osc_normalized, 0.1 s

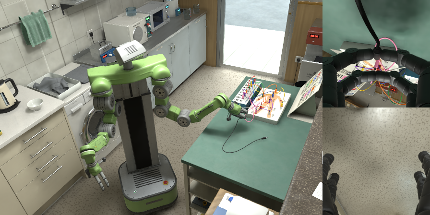R 396 -342 751, -2 3 -100, 87 48 0, 126, tips 18 -74 147, 18 74 147, -18 74 147, -18 -74 147. L 299 691 885, -4 70 -71, -89 -35 -30, 6, tips 18 12 131, 18 -10 131, -18 -6 129, -18 6 129. Base. Camera 1691 -176 2111, -80 17 -57, 27 96 -9

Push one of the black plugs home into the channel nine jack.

[0.000, 0.000, 0.000, 0.000, 0.000, 0.000, -1.00, 0.000, 0.000, 0.000, 0.000, 0.000, 0.000, 0.000, 0.000, 0.000, 0.000, 0.000, 0.000, -0.045, 0.029, 0.020, -0.001, -0.090, 0.073, 1.00, 0.000, 0.000, 0.000, 0.000, 0.000, 0.000, 0.000, 0.000, 0.000, 0.000, 0.000, 0.000, 0.000, 0.000, 0.000]
